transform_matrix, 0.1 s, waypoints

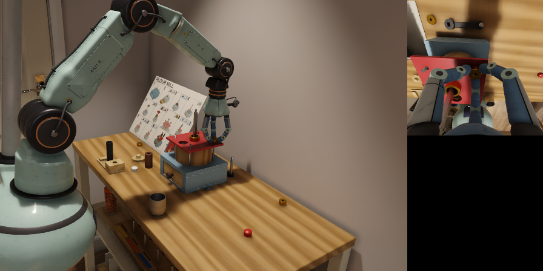R 531 16 169, 0 0 -100, -45 -89 0, 19, tips 0 -17 145, 16 7 145, -15 10 146. Base. Camera -203 -941 641, 54 76 -36, 82 -57 5
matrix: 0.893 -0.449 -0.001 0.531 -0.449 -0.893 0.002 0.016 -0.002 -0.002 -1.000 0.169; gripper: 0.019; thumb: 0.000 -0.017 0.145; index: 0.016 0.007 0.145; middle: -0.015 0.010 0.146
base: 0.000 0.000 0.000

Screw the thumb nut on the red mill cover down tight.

matrix: 0.428 -0.904 0.000 0.530 -0.904 -0.428 0.002 0.017 -0.002 -0.001 -1.000 0.169; gripper: 0.018; thumb: 0.000 -0.018 0.145; index: 0.017 0.008 0.145; middle: -0.016 0.011 0.146
base: 0.001 -0.001 0.000
